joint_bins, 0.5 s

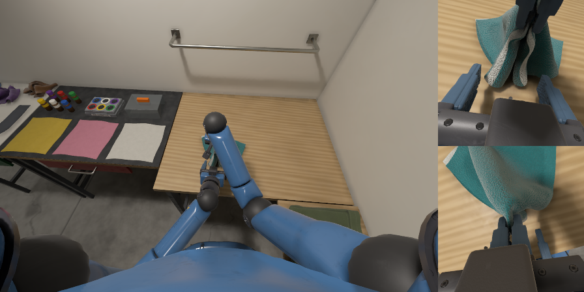R joints -29 25 99 -11 -113 39, 542 1 775, 24 -6 -97, -25 -97 0, 9. L joints -40 -13 112 -39 -49 45, 488 16 709, 88 -11 -47, -12 -99 0, 85. Torso joints 656. Base. Head 0 55. Camera 102 0 1412, 57 0 -82, 0 -100 0

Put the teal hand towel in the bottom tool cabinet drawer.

128 128 128 128 128 128 12 124 149 108 108 110 150 200 128 128 128 128 128 128
